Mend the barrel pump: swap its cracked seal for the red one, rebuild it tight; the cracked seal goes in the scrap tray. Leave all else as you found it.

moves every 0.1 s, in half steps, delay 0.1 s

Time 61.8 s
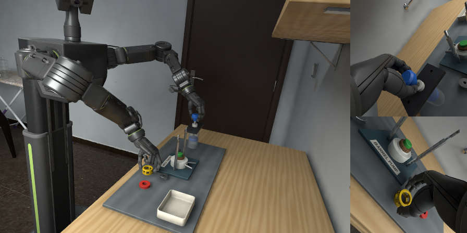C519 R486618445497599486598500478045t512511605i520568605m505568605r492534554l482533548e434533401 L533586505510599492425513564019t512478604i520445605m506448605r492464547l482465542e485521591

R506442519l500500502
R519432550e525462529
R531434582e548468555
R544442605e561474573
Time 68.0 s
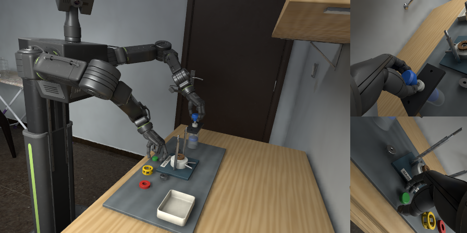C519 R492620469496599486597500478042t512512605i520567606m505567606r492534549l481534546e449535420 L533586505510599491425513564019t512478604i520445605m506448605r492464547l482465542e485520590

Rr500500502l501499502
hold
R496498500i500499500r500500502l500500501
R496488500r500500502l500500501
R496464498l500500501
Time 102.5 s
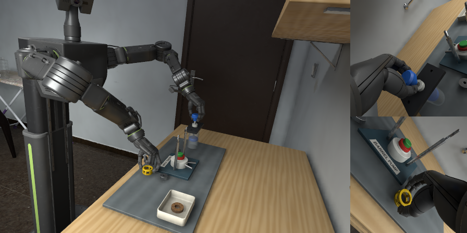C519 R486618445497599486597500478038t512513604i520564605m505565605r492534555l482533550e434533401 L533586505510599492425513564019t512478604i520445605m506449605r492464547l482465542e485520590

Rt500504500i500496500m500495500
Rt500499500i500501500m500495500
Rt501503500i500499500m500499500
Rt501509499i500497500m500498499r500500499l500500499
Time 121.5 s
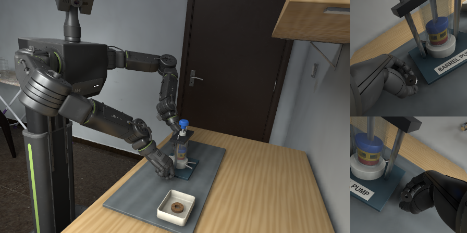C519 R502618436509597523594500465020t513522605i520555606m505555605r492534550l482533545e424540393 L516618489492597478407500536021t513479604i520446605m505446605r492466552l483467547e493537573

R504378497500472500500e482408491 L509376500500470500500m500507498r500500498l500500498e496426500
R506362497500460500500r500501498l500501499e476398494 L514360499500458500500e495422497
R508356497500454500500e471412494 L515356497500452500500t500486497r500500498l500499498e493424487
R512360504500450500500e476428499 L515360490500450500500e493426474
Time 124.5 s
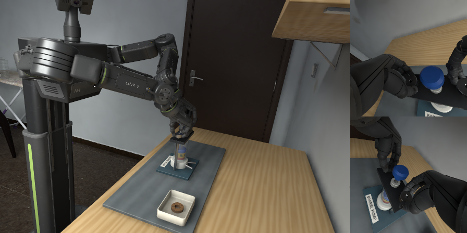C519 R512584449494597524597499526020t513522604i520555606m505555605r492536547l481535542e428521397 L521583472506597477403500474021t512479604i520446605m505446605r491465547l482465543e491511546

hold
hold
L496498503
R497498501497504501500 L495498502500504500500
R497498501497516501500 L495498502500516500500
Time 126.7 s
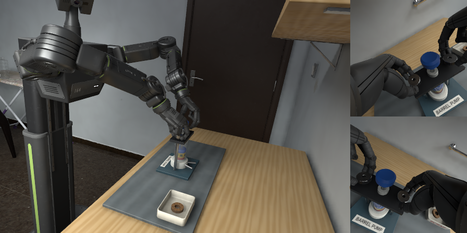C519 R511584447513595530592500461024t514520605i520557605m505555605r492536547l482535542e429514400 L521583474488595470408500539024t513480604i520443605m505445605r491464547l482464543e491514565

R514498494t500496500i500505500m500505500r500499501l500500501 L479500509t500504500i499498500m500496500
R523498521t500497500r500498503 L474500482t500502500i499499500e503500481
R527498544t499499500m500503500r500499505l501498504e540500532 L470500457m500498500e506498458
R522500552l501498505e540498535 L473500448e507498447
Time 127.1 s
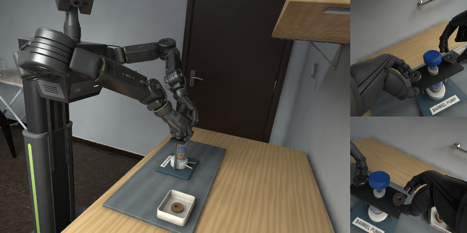C519 R514583446513593535593500464034t510514604i520561605m505560605r492534549l481535543e427517397 L519583475487593465407500536033t513483604i519435606m505441605r491464547l482464543e491516570

R496500550t505506500r500500502e525498522 L495500450i500506499
R470500536t505509500r500500502e504498505 L519500465i500504499m501507499
R455500508l500500501 L535500494i500501500m500507499
R455498478t500501500r500500502l500500501 L536498521i500499500m500500499r500501502l500501502
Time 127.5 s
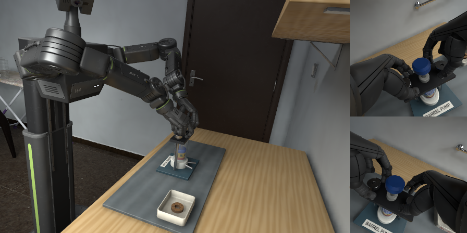C519 R513584453513593535593500464032t513517605i520562605m505561605r492534553l482533548e431516401 L519583468486593465407500536031t513484604i520440605m505440605r491464547l482464543e492516562

R463498458r500500502l500500501 L534498543i500498500m500498500r500501503
R472500449l500500501 L524498553t499499500m500497500l501502504
R497500453i499498500m499494499r500500501 L499498549t495495500
R522500466l500500501e503498504 L471498537t495491499r500500502l501501503e493496535
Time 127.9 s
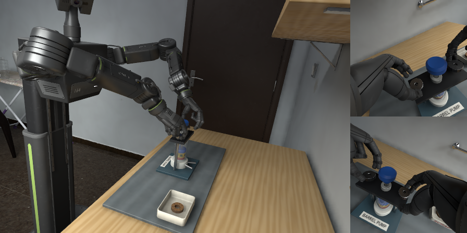C519 R508583447513593535593500464035t513518605i522567606m506563605r492534555l482533549e425516396 L524583473486593465407500536038t515489605i520439605m505439605r491465550l482466546e492516566

R539500495i498494499m500499500e526498520 L458500507r500500502e498496508
R540498523i500498500m500501500e540498532 L458500480t500499500r500500503e503498481
R534500543i501500500e545502535 L463500458l500500502e506500463
R523498551i500501500e540502535 L471500448e508502450
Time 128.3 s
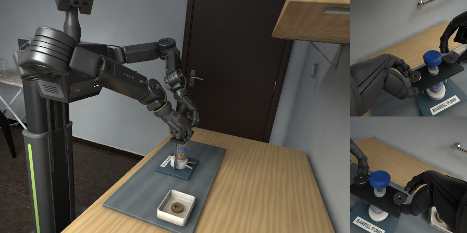C519 R513584446513593535593501464034t510515605i520561605m505561605r492534555l482533550e427516398 L519583475487593465407500536033t512482604i519435605m505438605r491465553l482467548e491516569

R497500548t505505500e524502519 L494500452i501505500m501501500r500500501e506502449
R471498537t506508500e502502501 L520500466
R457498509e482500484 L537498495i500501500m501505500r500501501
R457498479t500501500e470498475 L538498522m500501500
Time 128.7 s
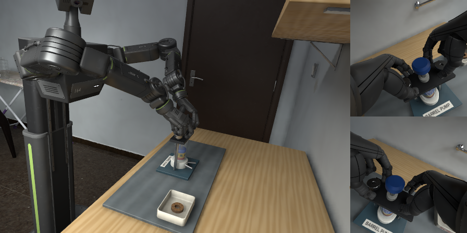C519 R513584453513593535593500464032t513517605i520562605m505562605r492534555l482533550e431516401 L519584468486593465407500536032t512483604i520439605m505438605r492465554l482467550e492516562

R463498458 L532498542i500499500
R472500449 L524500553r500500501
R496500455500500500500m499494499 L499498549
R522500466i499494500 L471498537t496491499r500500501
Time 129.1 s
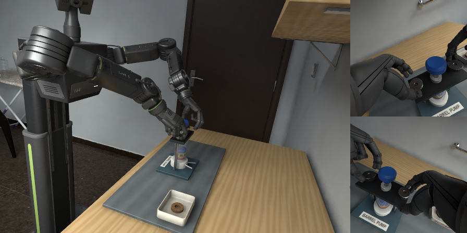C519 R508583447513593535593500464035t513517605i521567606m505563605r492534555l482533550e425516397 L524584473486593465407500536038t514489605i520438605m505439605r492466555l482467550e492516566

R537500495i500494499m500499500 L458498507t499495499
R538500522i500498500 L459500479t500499500
R534500543i500501500m500501500e544498537 L465500459e506498458
R525498552i500501500 L471500448e507498447
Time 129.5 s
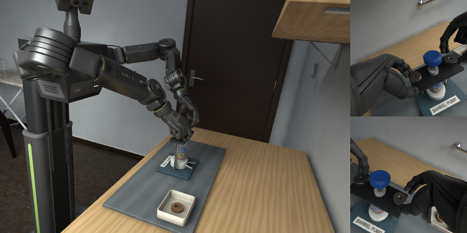C519 R513584446513593535593500464033t510515605i520561605m505561605r492534555l482533550e427516398 L519583475487593465407500536033t512482604i520435605m505439605r492466555l482467550e491517569

R499498549 L494500452i500504500e506498449
R471498537t505508499 L520500466e505502460
R455498508 L537500495m500505499e503504486
R457498479t500501500 L538498522m500501500e499502511
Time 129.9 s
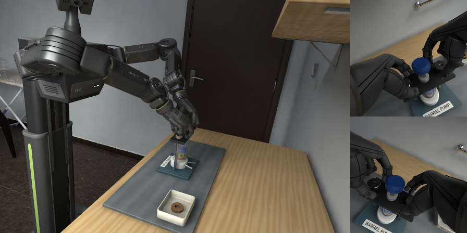C519 R513584453513593535593500464032t513517604i520561605m505562605r492534555l482533550e431516401 L519584468486593465407500536032t512483604i520439605m505438605r492466555l482467550e492516562

R463498458 L531498544
R472500449 L524498553
R496500455m500494499 L498498551
R522500466i499494500 L471498537t495492499
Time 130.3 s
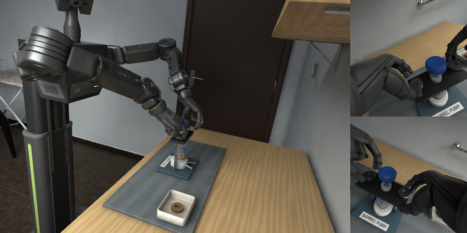C519 R508584447514593535593500464035t513517604i521567606m505563605r492534555l482533550e425516397 L524584473486593465407500536038t515489605i520439605m505439605r492466555l482467550e492516566

R537500495i499494500m500499500 L458500507t498495499
R539500520i500498500e540498532 L459500479t500499500e503498481
R534500543i500501500m500501500 L466500457e507498456
R523498551i500501500 L471500448e508500450
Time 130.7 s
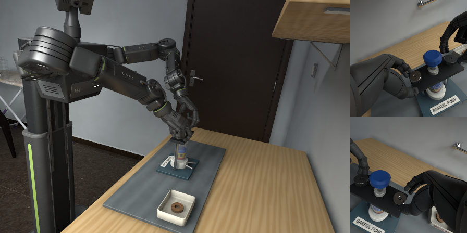C519 R513584446513593535593500464033t510515604i520561605m505561605r492534555l482533550e427516398 L519583475487593465407500536033t512482604i520435606m505439605r492466555l482467550e491517569

R497498548t505505500 L494500452e507502452
R471500537t506508500 L520500466e505504460
R457498509t503505500 L537498495m500505499e502502488
R457498479t500501500 L537498524m500501500e499500511
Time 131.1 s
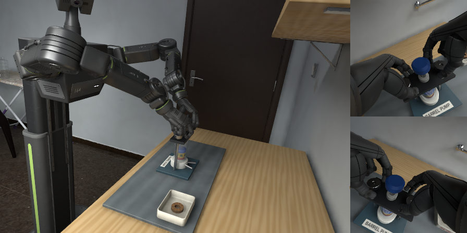C519 R513584453513593535593500464032t513517605i520561605m505562605r492534555l482533550e431515401 L519584468486593465407500536032t512483605i520439605m505438605r492466555l482467550e492516562

R469498456 L528498546
R478500448 L519500555
R486500459m499494499 L511498544
Ri499495499m499497500 L506498528t496493499
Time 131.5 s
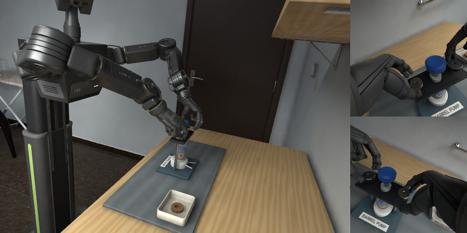C519 R509584447514593535593500464034t513517605i521566606m506563605r492534555l482533550e426515397 L524584474486593465407500536036t514487605i520439605m505439605r492466555l482467550e492516566

Ri499495499m500499500
Ri500499500m500501500 Lt500499500
Lt501501500
hold
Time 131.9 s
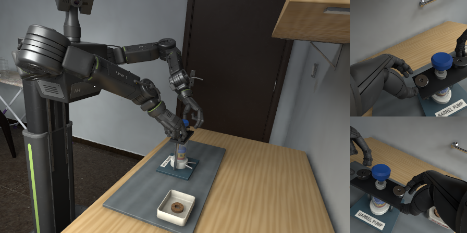C519 R508584445513593535593500464031t513517605i520561605m505562605r492534555l482533550e424515395 L524584476486593465407500536031t512482604i520439605m505439605r492466555l482467550e491516569

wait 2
R514498496 L480500508
R526500493 L466500509
R535500507 L460500495
R535500528 L462498473
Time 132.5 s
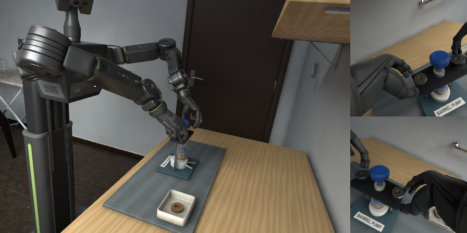C519 R510584444513593535593500464032t513517605i520561605m505562605r492534555l482533550e425515396 L522584477487593465407500536032t513483604i520439605m505439605r492466555l482467550e491516570

R533498545e544500537 L467498455
R523498551e540500535 L472500447
R497500548e525498522 L496500452
R470500536t505509500 L520500466
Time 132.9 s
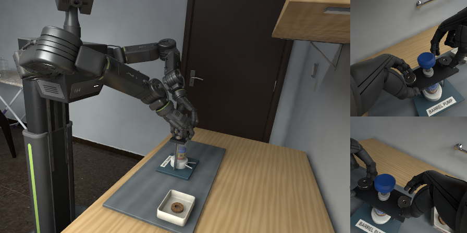C519 R515584449513593535594500465039t509510605i520561605m505562605r492534555l482533550e430515401 L518583471487593465407500536035t513483604i520437606m505434606r492466555l482467550e492517566

R457500509 L537500495m500505499e501498485
R457498479t500501500 L538498522m500501500e498496508
R463498458 L533498545
R472498449 L524498553t499499500
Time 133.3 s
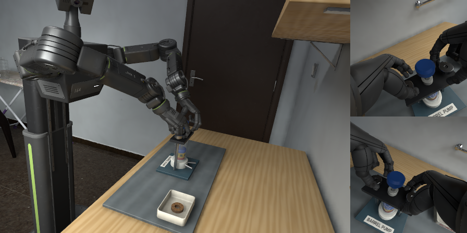C519 R511584452514593535593500464032t513518605i520561605m506564606r492534555l482533550e429515399 L522584469486593465407500536033t514484604i520439605m505439605r492466555l482467550e492517563

R496500455m499494499 L498498551t495494500
R522500466i498494499 L471498539t495491499
R537500495i498494499m500499500e526498520 L458500507
R539500520i500499500e540498532 L458500478t500499500
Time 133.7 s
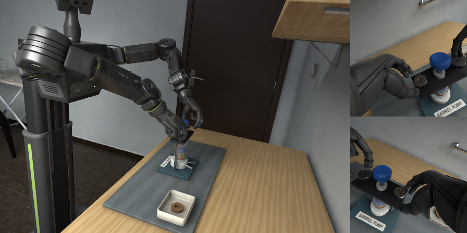C519 R509584445513593535593500464032t513517605i520562605m505561605r492534555l482533550e425516396 L523584476486593465407500536033t512484605i520439605m505439606r492466555l482467550e491517569

R534500543e544500537 L464500456t501501500
R523498551m500501500e540502535 L471500448
R497500548t505505500e525502522 L496500452
R471500537t506508500 L520500466m501505499
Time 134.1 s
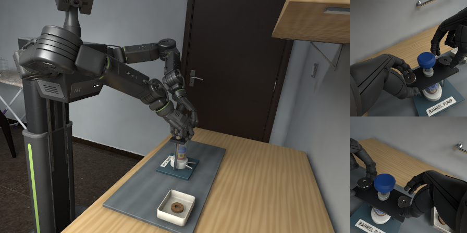C519 R515584449513593535593500465038t508510605i520561605m505561605r492534555l482533550e430515401 L518584471487593465407500536035t512483604i520437606m505434606r492466555l482467550e492517566

R457500509 L537498495m500505499
R457498479t500501500 L538498522m500501499e499498511
R463498458 L533498545e496496529
R472498449 L524498553m500499500
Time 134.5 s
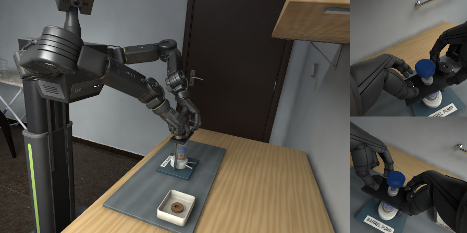C519 R511584452514593535593500464033t514518605i520561605m505564606r492534555l482533550e429515400 L522584469486593465407500536033t514484604i520439605m505439605r492466555l482467550e492517563

R496500455m500494499 L498498551
R522500466i498494499 L471498537t496491499
R537500495i498494499m500499500 L458500507
R539498520i500499500e540498532 L459500479t500499500
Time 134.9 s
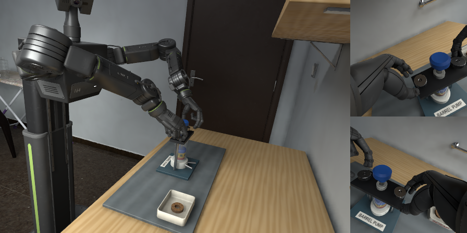C519 R509584445513593535593500464032t513517605i520562605m505561605r492534555l482533550e425515396 L523584476486593465407500536033t513484604i520439605m505438605r492466555l482467550e491517569

R534498543m500501500e544500537 L464500456
R525498552e543498538 L471500448
R497500548t505505500 L494500452
R471500537t506508500 L520500466m500505499
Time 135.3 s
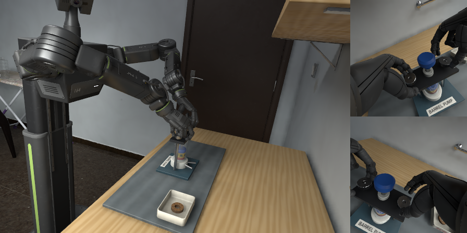C519 R515584449513593535593500464039t508510605i520561605m505562605r492534555l482533550e430515401 L518584471487593465407500536035t512483604i520437606m505434606r492466555l482467550e492517566

R457500509t503506499 L537500495m500505499e501498485
R457498479t500501500 L538498522m500501500
R463498458 L533498545
R472500449 L524498553
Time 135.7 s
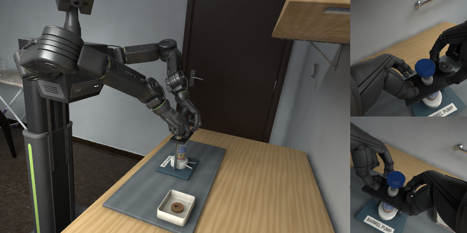C519 R511584452514593535593500464032t514518604i520561605m506564606r492534555l482533550e429515400 L522584469486593465407500536033t514484604i520439605m505439605r492466555l482467550e492517563

R496500455m499494499e481498485 L498498551
R522500466i498494499e504496505 L471498539t496491499
R537498495i498494499m500499500e526498520 L458500507
R539498520i500499500m500501500e540500532 L459500479t500499500
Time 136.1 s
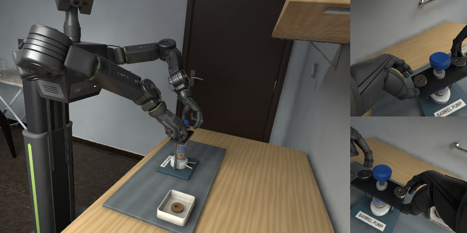C519 R509584445513593535593500464032t513517605i520562605m505561605r492534555l482533550e425515396 L523584476487593465407500536033t513484604i520439605m505439605r492466555l482467550e491517570

R534500543e544502537 L464500456
R525500552 L471500448
R497500548 L496500452
R471500537t505509499 L520500466e505500460
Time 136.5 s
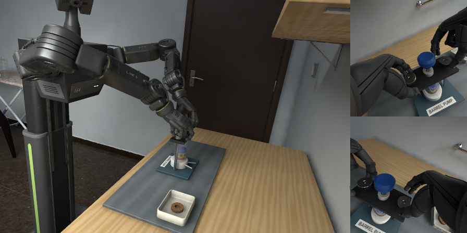C519 R515584449513593535593500465039t509510605i520561605m505562605r492534555l482533550e430515401 L518584472487593465407500536035t512482604i520437606m505434606r492466555l482467550e492517566

R455498508 L537498495m501505499e502500483
R457498479t500501500 L536498521m500501500e499500511
R463498458 L532498542e496498529
R472500449 L525498552
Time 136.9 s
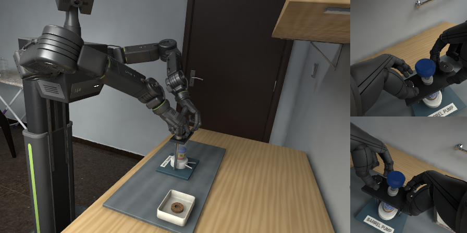C519 R511584452514593535593500464032t513518604i520561605m506564606r492534555l482533550e429515400 L522584469486593465407500536033t514484605i520439605m506439605r492466555l482467550e492517563

R496500455m499494499 L500498552
R522500466i498494499 L471498539t495491499
R537500495i498494499m500499500e526498520 L457500509
R539500520i499499500e540498532 L459500479t500499500
